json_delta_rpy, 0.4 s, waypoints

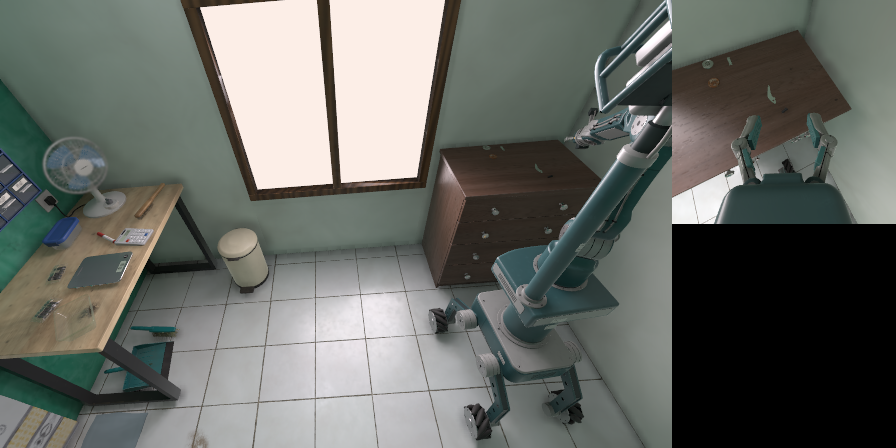R 459 -249 330, 68 -42 -60, -47 -88 7, 51. Base. Camera -513 810 1021, 70 -4 -71, -12 -99 -6

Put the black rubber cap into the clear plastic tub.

{"arm": {"position": {"x": 16.2, "y": -23.9, "z": -42.1}, "rotation": {"roll": 0.8, "pitch": 4.5, "yaw": 7.8}}}
